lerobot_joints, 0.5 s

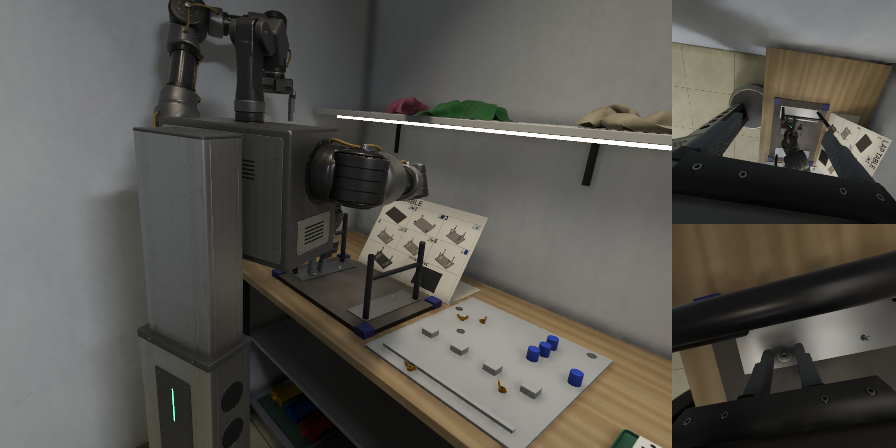R joints 82 0 -107 96 -59 -17 -67, 445 68 39, 10 26 -96, 94 -35 0, 30. L joints 160 21 -136 97 -76 61 30, 450 260 527, 0 0 -100, 90 -44 0, 110. Torso joints 758. Base. Camera -601 -594 573, 83 47 -29, 51 -86 6
{"right_j1.pos": 82.0, "right_j2.pos": -0.4, "right_j3.pos": -106.9, "right_j4.pos": 95.9, "right_j5.pos": -59.4, "right_j6.pos": -16.6, "right_j7.pos": -66.9, "right_grip.pos": 27, "left_j1.pos": 159.7, "left_j2.pos": 20.6, "left_j3.pos": -135.8, "left_j4.pos": 96.8, "left_j5.pos": -76.2, "left_j6.pos": 60.5, "left_j7.pos": 30.2, "left_grip.pos": 100, "t1.pos": 758.1, "forward.pos": 0.0, "left.pos": 0.0, "turn_left.pos": 0.0}

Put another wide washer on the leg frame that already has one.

{"right_j1.pos": 87.5, "right_j2.pos": 9.9, "right_j3.pos": -105.8, "right_j4.pos": 112.2, "right_j5.pos": -61.2, "right_j6.pos": -19.9, "right_j7.pos": -60.7, "right_grip.pos": 27, "left_j1.pos": 159.7, "left_j2.pos": 20.5, "left_j3.pos": -135.7, "left_j4.pos": 96.8, "left_j5.pos": -76.2, "left_j6.pos": 60.5, "left_j7.pos": 30.3, "left_grip.pos": 100, "t1.pos": 758.4, "forward.pos": 0.0, "left.pos": 0.0, "turn_left.pos": 0.0}
